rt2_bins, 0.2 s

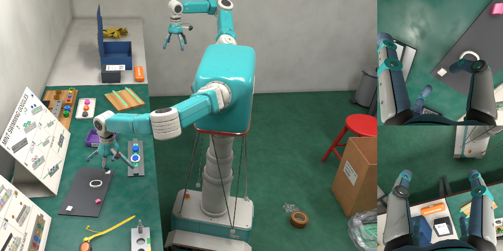R 345 -420 255, -1 0 -100, 69 72 -1, 126, tips 0 -73 123, 72 0 123, 0 72 123, -72 0 123. L 416 471 62, -1 1 -100, 0 100 1, 48, tips 0 31 111, 96 0 109, 0 -31 111, -96 0 109. Base. Camera -75 1558 1043, 13 -82 -55, -98 -19 4

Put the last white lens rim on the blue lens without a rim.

0 128 128 128 128 128 128 0 128 128 128 128 128 128 128 128 128 128 128 128 144 153 124 129 127 173 157 128 128 128 128 128 128 128 128 128 128 128 128 128 128 128
